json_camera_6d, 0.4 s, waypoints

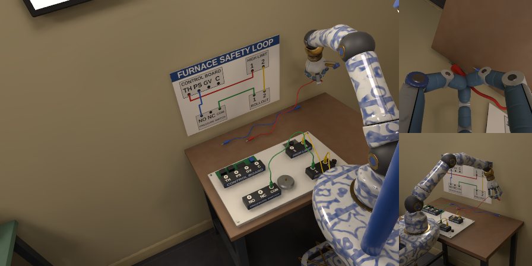R 568 -253 1311, 39 54 75, -84 54 4, 1, tips 0 -7 130, 9 3 133, -9 3 133. Base. Camera 947, -19 -75 -63
{"arm": {"position": [0.568, -0.253, 1.311], "rotation": [0.382, 0.645, -0.662, -0.839, 0.543, 0.044], "gripper": 0.001, "thumb": [0.000, -0.007, 0.130], "index": [0.009, 0.003, 0.133], "middle": [-0.009, 0.003, 0.133]}, "base": [0.000, 0.000, 0.000]}

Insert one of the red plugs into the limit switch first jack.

{"arm": {"position": [0.500, -0.199, 1.231], "rotation": [0.140, 0.726, -0.673, -0.988, 0.145, -0.050], "gripper": 0.000, "thumb": [0.000, 0.002, 0.123], "index": [-0.009, -0.006, 0.117], "middle": [0.009, -0.006, 0.117]}, "base": [0.000, 0.000, 0.000]}
